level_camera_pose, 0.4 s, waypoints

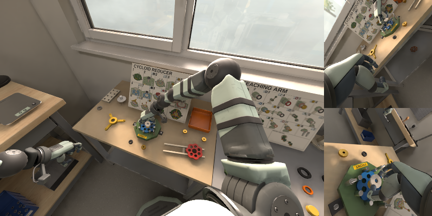R -82 584 406, 2 100 -1, -100 2 -2, 19, tips 14 17 91, 14 59 92, 5 38 52, -8 36 47. L -374 528 199, 1 100 0, -37 0 -93, 18, tips 13 -18 91, 14 -61 92, 5 -36 62, -8 -34 55. Base. Head -24 47. Camera 648, 0 74 67, 100 0 0
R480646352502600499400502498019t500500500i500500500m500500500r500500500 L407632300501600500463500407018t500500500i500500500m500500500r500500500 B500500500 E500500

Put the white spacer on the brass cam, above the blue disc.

R478648354502600499400502498004t500507498i501493498
